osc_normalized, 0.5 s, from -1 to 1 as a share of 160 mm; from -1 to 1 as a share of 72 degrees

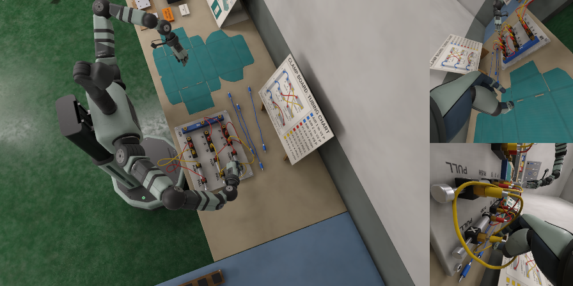R 522 -353 879, 70 22 -68, -15 98 16, 1, tips 9 29 103, 13 48 106, 5 38 52, -8 36 47. L 421 228 987, -1 0 -100, -45 89 0, 13, tips 12 -22 104, 13 -57 106, 6 -37 62, -8 -34 55. Base. Camera 324 -747 2408, 8 33 -94, 94 -33 -4

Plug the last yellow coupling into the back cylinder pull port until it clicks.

[-0.001, 0.004, -0.011, 0.003, -0.003, -0.140, 1.00, 0.000, 0.000, 0.000, 0.000, 0.000, 0.000, 0.000, 0.000, 0.000, 0.000, 0.000, 0.000, 0.000, 0.000, 0.000, 0.000, 0.000, 0.000, 0.69, 0.000, 0.000, 0.000, 0.000, 0.000, 0.000, 0.000, 0.000, 0.000, 0.000, 0.000, 0.000, 0.000, 0.000, 0.000]
